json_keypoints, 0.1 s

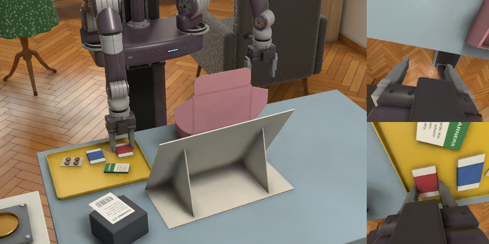R 414 -212 16, 1 -1 -100, -4 -100 1, 53. L 309 365 129, 0 0 -100, 0 -100 0, 94. Base. Camera 1915 -528 1044, -80 29 -52, 35 94 -2
{"right": {"points": [413.6, -211.0, 136.3, 415.7, -175.3, 16.1, 412.9, -248.3, 16.6]}, "left": {"points": [309.2, 364.7, 248.9, 308.9, 307.5, 129.0, 308.9, 421.5, 128.8]}, "base": [0.0, 0.0, 0.000]}

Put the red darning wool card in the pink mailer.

{"right": {"points": [413.8, -211.1, 140.6, 415.7, -180.1, 20.4, 413.2, -243.7, 20.8]}, "left": {"points": [309.2, 364.6, 248.9, 309.0, 307.5, 129.0, 309.0, 421.5, 128.9]}}
